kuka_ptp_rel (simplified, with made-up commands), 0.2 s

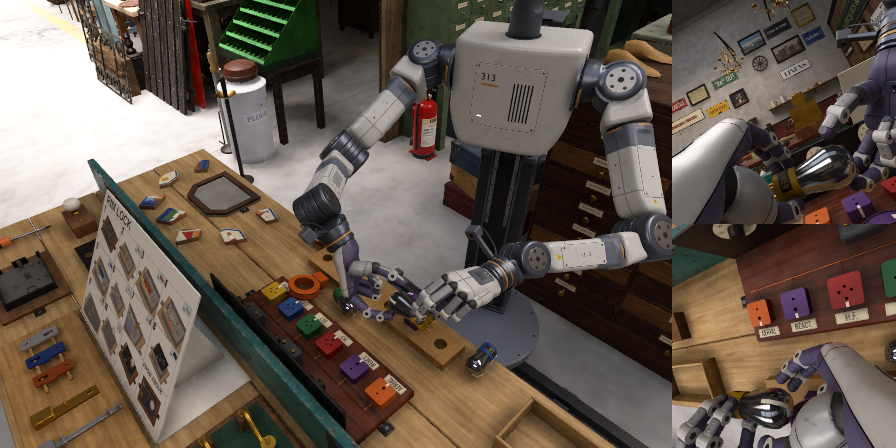R joints 62 18 -41 59 81 -78 94, 695 -36 140, -11 97 -22, 41 -16 -90, 55, tips 15 12 125, 24 82 125, 6 82 125, -10 41 66, -21 39 60. L joints 42 25 -47 90 5 -20 50, 710 30 139, 62 -47 -62, -62 19 -76, 27, tips 15 -25 124, 23 -67 125, 7 -68 125, -10 -43 56, -22 -42 51. Torso joints 705. Base. Camera 1260 206 794, -67 -42 -61, -49 87 -6

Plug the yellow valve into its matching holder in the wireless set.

R: PTP_REL {A1 0.44, A2 -1.33, A3 -0.33, A4 -1.17, A5 -0.56, A6 0.52, A7 0.13}
R: GRIP(55.5)
L: PTP_REL {A1 0.01, A2 0.01, A3 -0.01, A4 -0.05, A5 0.03, A6 0.05, A7 0.01}
L: GRIP(12.4)
